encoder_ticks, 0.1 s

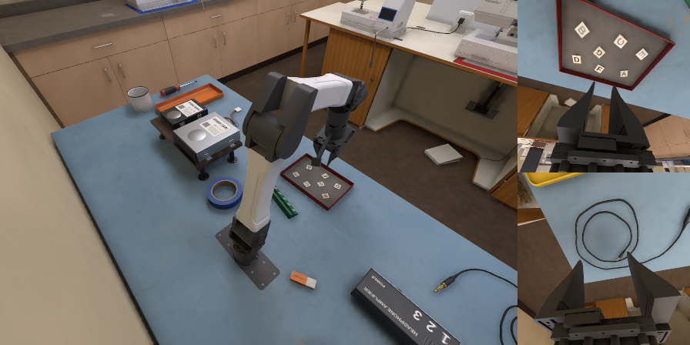R joints 0 28 72 83 89 1, 398 -296 917, -5 2 -100, 1 100 2, 75. L joints -6 14 93 59 91 4, 407 335 895, 22 5 -97, -16 99 1, 30. Camera -108 59 1444, 45 50 -74, 75 -66 0
2047,2361,2865,2997,3059,2056,75,1985,2212,3111,2723,3088,2090,30

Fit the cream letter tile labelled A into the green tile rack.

2047,2361,2865,2997,3059,2056,75,1949,2181,3191,2615,3103,2103,30
